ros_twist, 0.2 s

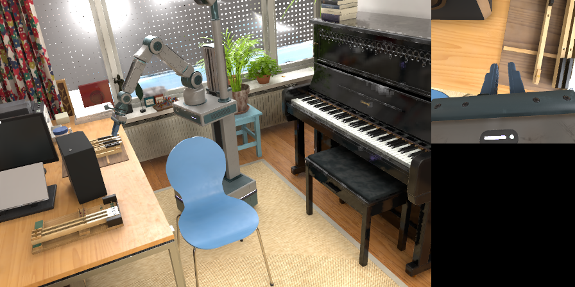R 667 24 184, 50 -3 -87, -4 -100 1, 15. Base. Camera 1346 2052 1039, -51 -74 -44, -79 61 -12

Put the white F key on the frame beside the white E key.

twist: {linear: {x: 0.040, y: -0.280, z: 0.004}, angular: {x: 0.00, y: 0.00, z: -0.34}}
gripper: {position: 0.015}
cmd_vel: {linear: {x: 0.000, y: 0.000}, angular: {z: 0.00}}
